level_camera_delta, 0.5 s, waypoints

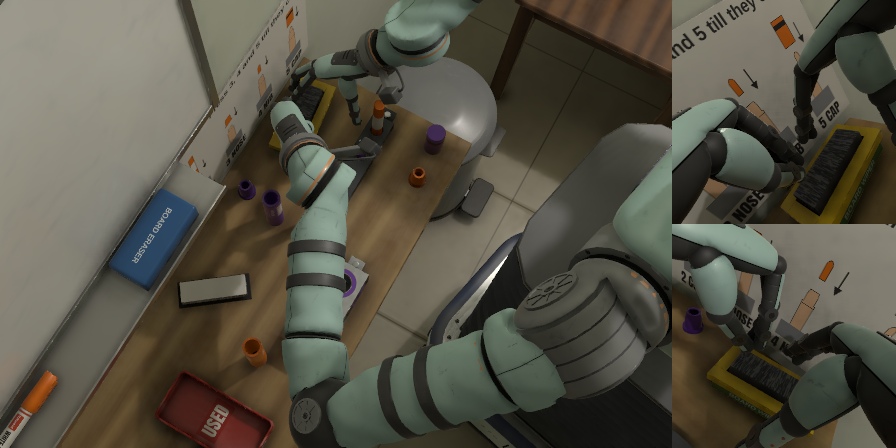R -15 1159 551, -16 93 -34, -93 -2 38, 81, tips 13 -10 103, 18 89 104, 3 90 105. L -57 1150 523, 5 93 37, 60 27 -76, 0, tips 13 -33 105, 18 -43 106, 4 -42 106. Base. Camera 1234, 0 95 31, 100 0 0

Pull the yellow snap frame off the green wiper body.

R489508502500500500500 L500500500t501489495i499507497m500504498 B501500500
